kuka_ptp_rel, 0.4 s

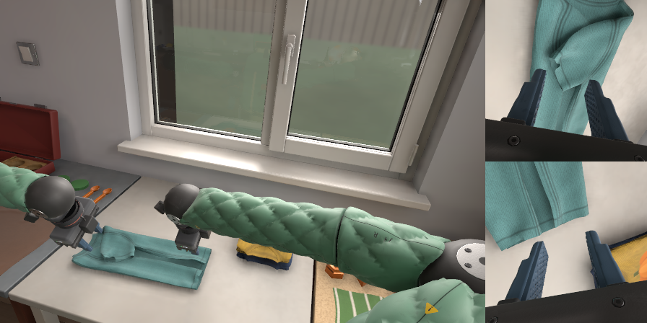R joints 123 51 -120 128 -101 69 -13, 688 -204 114, 42 0 -91, 91 0 42, 41. L joints 103 41 -94 132 75 -87 2, 622 67 119, 42 0 -91, 91 0 42, 42. Torso joints 466. Base. Camera 104 -405 686, 88 15 -46, 20 -98 7

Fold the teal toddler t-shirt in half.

R: PTP_REL {A1 -0.63, A2 -1.19, A3 0.61, A4 -2.39, A5 2.61, A6 1.51, A7 4.43}
R: GRIP(41.8)
L: PTP_REL {A1 -0.21, A2 -1.27, A3 0.52, A4 -0.77, A5 0.67, A6 -1.06, A7 4.77}
